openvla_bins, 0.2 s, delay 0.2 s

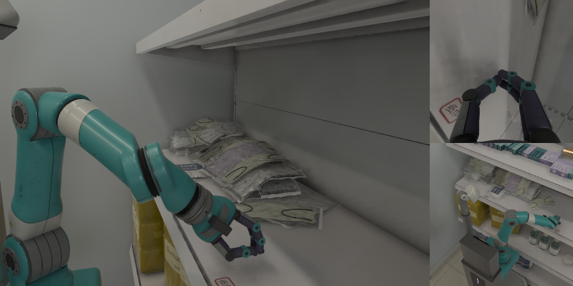R 66 174 608, 70 58 41, 61 -79 8, 0, tips 0 -6 121, 10 1 123, -10 1 123. Camera 330, 1 -98 -20

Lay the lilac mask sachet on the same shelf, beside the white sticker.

112 107 160 126 122 131 130 128 119 127 128 133 127 128 133 127
